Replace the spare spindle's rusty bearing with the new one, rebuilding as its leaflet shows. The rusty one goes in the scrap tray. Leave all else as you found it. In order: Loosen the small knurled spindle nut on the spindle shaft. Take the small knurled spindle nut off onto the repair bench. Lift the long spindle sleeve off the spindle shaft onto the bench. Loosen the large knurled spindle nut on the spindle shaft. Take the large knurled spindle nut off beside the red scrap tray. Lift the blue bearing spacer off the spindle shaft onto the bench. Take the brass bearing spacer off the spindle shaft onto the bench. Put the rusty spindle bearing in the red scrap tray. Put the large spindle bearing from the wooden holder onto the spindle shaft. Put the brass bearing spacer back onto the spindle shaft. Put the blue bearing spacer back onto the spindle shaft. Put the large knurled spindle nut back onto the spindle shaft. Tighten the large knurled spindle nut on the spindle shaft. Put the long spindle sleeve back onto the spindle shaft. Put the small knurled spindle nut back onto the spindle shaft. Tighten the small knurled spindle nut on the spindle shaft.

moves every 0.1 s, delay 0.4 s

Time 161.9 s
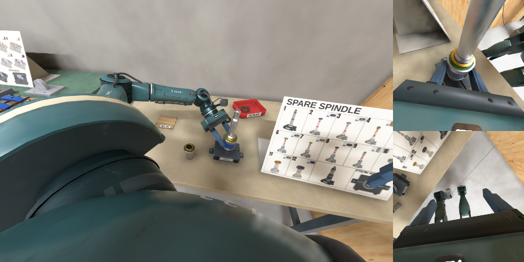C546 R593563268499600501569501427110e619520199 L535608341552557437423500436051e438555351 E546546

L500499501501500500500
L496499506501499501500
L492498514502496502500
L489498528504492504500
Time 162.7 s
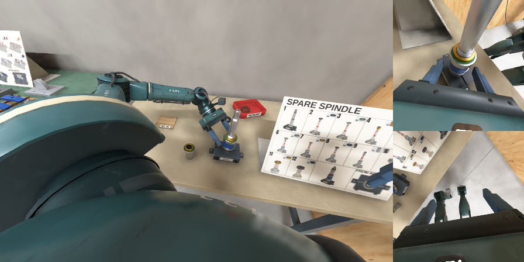C546 R593563268499600501569501427110e619520199 L533609345554560440425500433069e437555351 E546546

L514509550506487507493
L518511550505487508500e533501510
L521512550505488508500
L521511547505488508500
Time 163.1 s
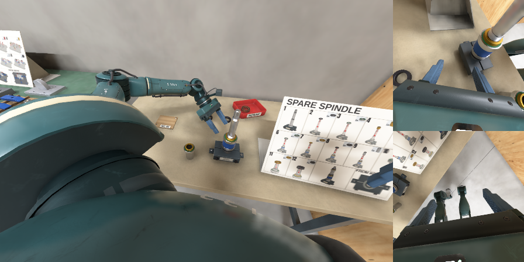C546 R593563268499600501569501427110e619520199 L532610365557569456439500421069e437553351 E546546

L519511542504489507500
L514508531503492505500
L509505519502495503500
L505502510501497502500
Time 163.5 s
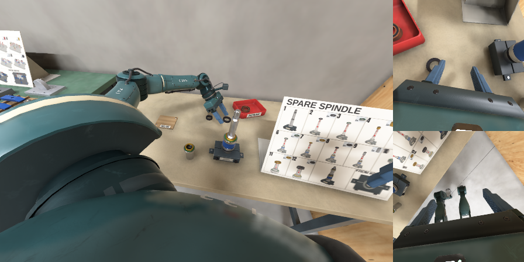C546 R592564268500600501569501427110e619520199 L539614386555578471454500411062e450554355 E546546

L503502505
hold
L501501501
hold
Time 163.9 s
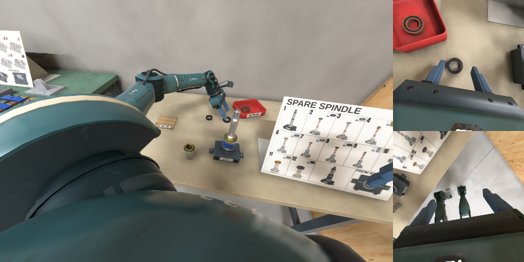C546 R592564268500600501569501427110e619520199 L544617397553582479464500407062e463555356 E546546

hold
hold
L501504500
L502508499
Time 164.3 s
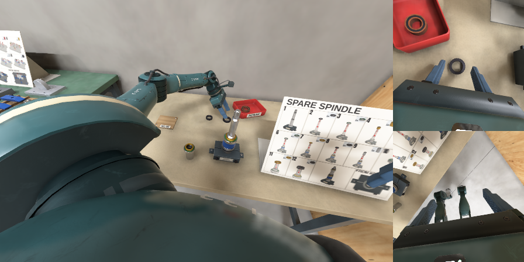C546 R593564268499600501569501427110e619520199 L545618398552583480465500406062e466556356 E546546

L505515498
L506519498
L506517498
L503512500501499500500
L502506500
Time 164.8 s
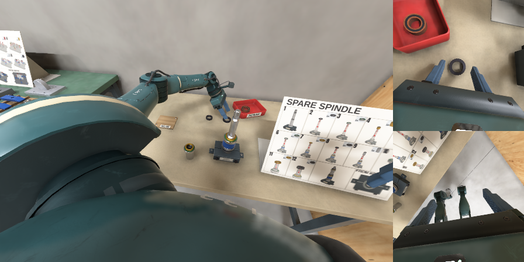C546 R593564268499600501569501427110e619520199 L546619398552583480464500407062e467556356 E546546

hold
hold
L499500500500500500460
L499499500500500500460
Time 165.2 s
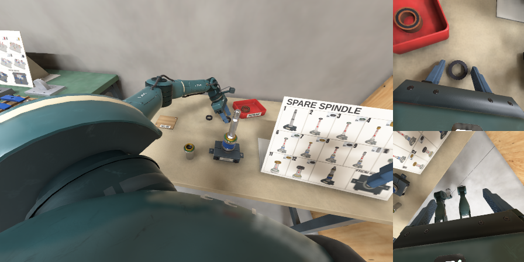C546 R592564268499600501569501427110e619520199 L548626398553583480465500406062e470560355 E546546

L500500500500500500460
L501500500500500500460
L500500500500500500460
L500500500500500500490
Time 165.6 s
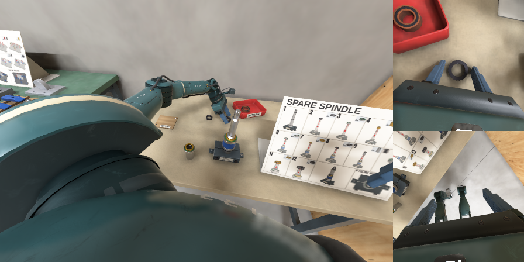C546 R593564268499600501569501427110e619520199 L548626398553583481465500406057e470560355 E546546

L500500500500500500490
L500500500500500500490
hold
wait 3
L500492500
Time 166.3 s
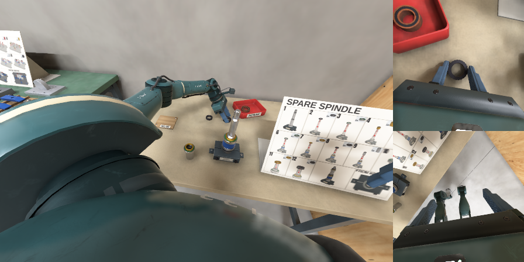C546 R593564268499600501569501427110e619520199 L548626397552583481465500406046e470560355 E546546

L500481500
L500465498
L499453496
L499446494
L498445491e483473503
L498446486
L497447481
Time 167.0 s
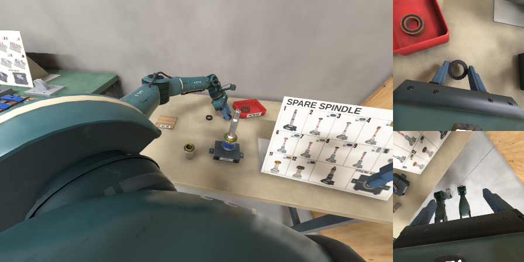C546 R592564268499600501569501427110e619520199 L548619397552583481465500406046e467556356 E546546

L496451477
L495453473
L494457467
L493461462
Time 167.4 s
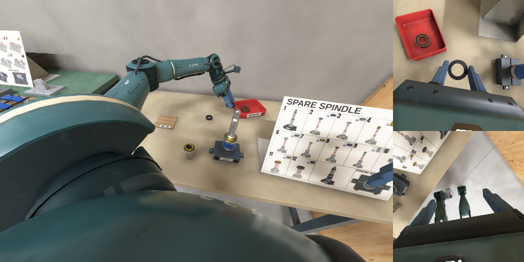C546 R593563268499600501569501427110e619520199 L547596393553583481466501406046e459545357 E546546

L492467457
L492472453
L491478450
L490484448
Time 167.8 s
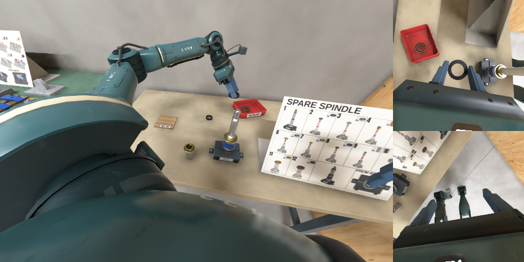C546 R593563268499600501569501427110e619520199 L545576382553583482466501406046e450539356 E546546

L491489447e485495494
L492493450e488496495
L494496461e491496496
L495499474e494498497
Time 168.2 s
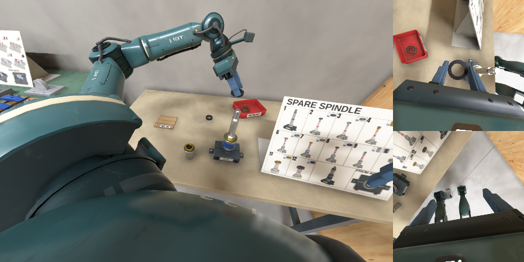C546 R592563268499600501569501427110e619520199 L541564363553583482466501406046e441536353 E546546

L498500488
L500500496
hold
L500500500
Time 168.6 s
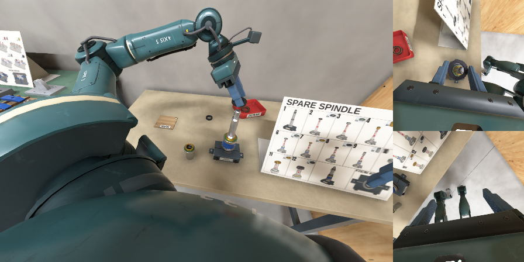C546 R592564268499600501569501427110e619520199 L537561343553583482466501406046e435534351 E546546

L500501500500499500500
L500503500500494500500
L500507501500486500500
L500513502500473500500
L500517502500462500500
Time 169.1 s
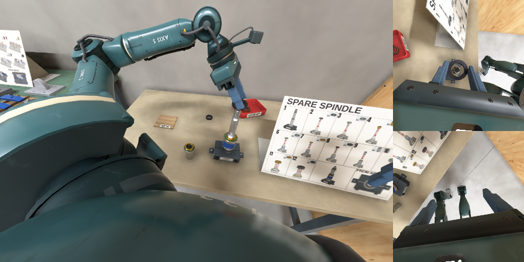C546 R593563268499600501569501427110e619520199 L537560340552583481465501406046e435533351 E546546

L500519502500456500500
L500519502500454500500
L499520503500453500500
L499520503500452499500
